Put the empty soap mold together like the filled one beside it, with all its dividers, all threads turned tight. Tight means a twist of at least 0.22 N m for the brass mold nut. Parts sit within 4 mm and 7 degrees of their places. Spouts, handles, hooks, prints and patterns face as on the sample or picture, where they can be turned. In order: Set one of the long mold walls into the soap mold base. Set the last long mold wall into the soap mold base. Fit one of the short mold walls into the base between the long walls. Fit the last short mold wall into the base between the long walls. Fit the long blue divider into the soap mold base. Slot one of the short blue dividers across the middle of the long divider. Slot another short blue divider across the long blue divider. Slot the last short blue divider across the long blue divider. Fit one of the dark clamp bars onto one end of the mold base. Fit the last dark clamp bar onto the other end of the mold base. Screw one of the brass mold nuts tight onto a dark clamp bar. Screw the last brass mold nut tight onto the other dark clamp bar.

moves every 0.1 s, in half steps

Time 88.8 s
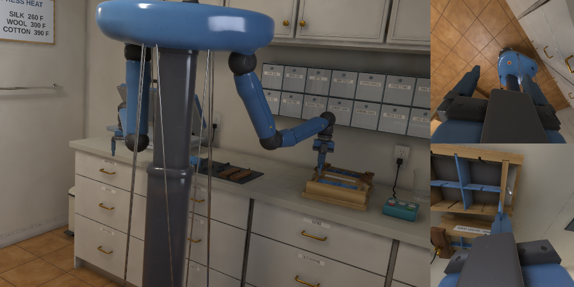C512 R637615706500600500402500518003e568578672 L396626727500600500599500512094e425589656

R563500415500522500500
R563500415499522498500
R559500417499522498500
R553500426500520500500
R544502440500516500500
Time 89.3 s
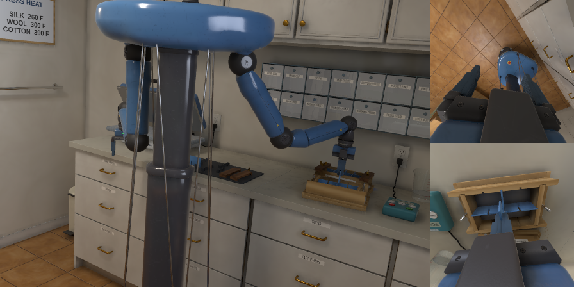C512 R653615683499600500408499538003e578574665 L397626727500600500599500512094e425589656

R532502455499510498500
R521502471499506498500
R511502485
hold
R500498500
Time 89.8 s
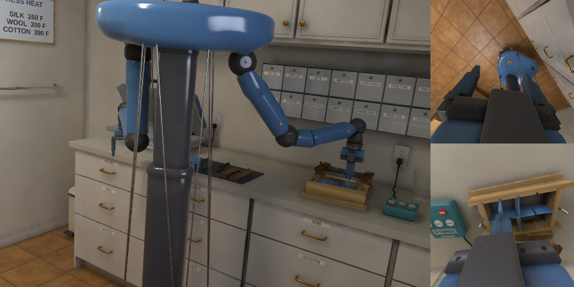C512 R659616675500600500410500543003e581571662 L397626727500600500599500512094e425589656

hold
hold
R500504500
R500510500
R500512500
R500510500
